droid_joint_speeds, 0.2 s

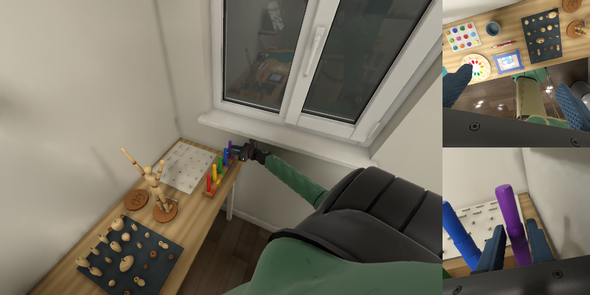R joints -8 39 4 87 -52 30 87, 724 -564 890, 89 42 -14, 43 -90 0, 28. L joints 144 61 -115 120 123 -99 56, 563 308 1551, 0 0 -100, 0 -100 0, 110. Torso joints 888. Base. Head -37 43. Camera 126 -50 1652, 58 -43 -69, -60 -80 0

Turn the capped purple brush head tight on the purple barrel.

[0.01, 0.01, -0.01, -0.01, 0.01, 0.03, -0.01, 0.84, 0.00, 0.00, 0.00, 0.00, 0.00, 0.00, 0.00, 0.00, 0.000, 0.000, 0.000, 0.00, 0.00, 0.00]
